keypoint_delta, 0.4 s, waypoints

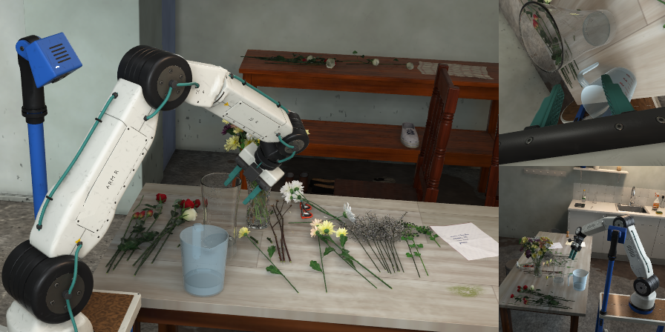R -2 765 1767, -51 80 31, 73 60 -33, 56. Camera 1000, 1 37 93, 100 -3 0

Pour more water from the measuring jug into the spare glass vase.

R425493474531541481564497543
